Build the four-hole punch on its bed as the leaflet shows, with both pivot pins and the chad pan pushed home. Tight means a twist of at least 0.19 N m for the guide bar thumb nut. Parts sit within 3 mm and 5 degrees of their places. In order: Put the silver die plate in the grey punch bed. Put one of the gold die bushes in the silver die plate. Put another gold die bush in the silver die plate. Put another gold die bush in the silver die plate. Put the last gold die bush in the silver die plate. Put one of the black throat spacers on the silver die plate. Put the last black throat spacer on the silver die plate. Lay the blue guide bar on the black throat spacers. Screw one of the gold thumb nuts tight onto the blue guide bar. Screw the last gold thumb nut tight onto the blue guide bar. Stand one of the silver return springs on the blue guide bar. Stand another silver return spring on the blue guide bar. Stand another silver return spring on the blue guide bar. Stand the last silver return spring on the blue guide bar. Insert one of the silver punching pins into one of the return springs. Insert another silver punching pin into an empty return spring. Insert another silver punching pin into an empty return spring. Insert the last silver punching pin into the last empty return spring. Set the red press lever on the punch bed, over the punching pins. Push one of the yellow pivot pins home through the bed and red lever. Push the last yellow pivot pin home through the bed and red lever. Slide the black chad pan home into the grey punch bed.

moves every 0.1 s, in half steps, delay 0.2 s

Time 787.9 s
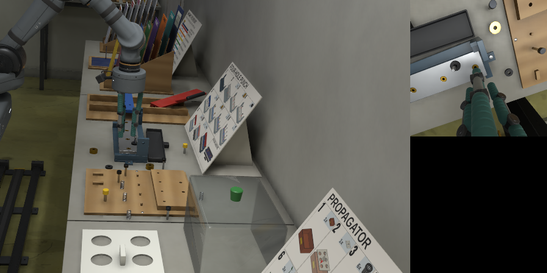C521 R454669672500600500549500413033e408557669

R466538423498522500500
R478542448498514500500
R488540475498508502500
R495524492e506516498
R498508498500500500500
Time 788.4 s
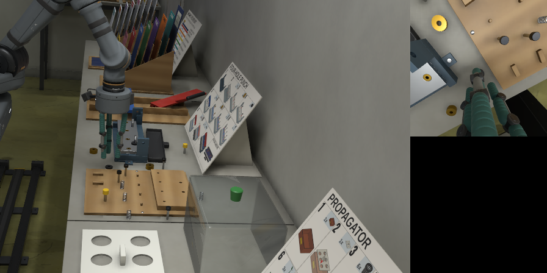C521 R447679657499600500534500406033e410558661

hold
hold
R504516500
R506530500
R504530500
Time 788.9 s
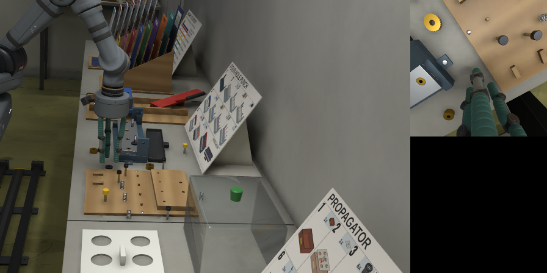C521 R447682656499600500534500406033e412561660

R502522498
R500510500
R500502500
R500502500498500500482
hold
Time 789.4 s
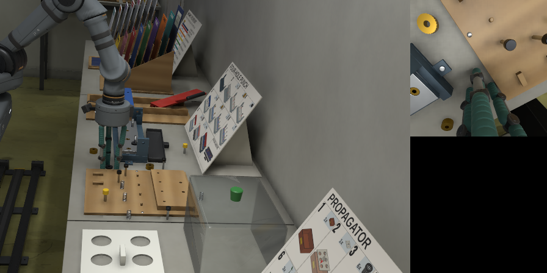C521 R448687656499600500534500406033e415563660

R500502500500500500500
hold
R500500498
hold
hold
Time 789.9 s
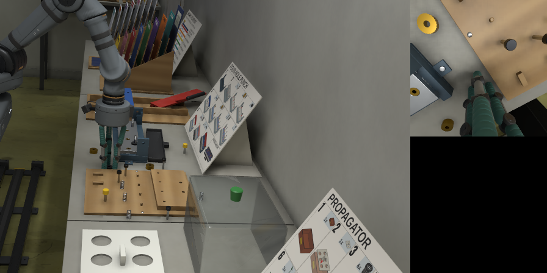C521 R448687656499600500534500406021e415564660

R500500500500500500490
hold
hold
hold
hold
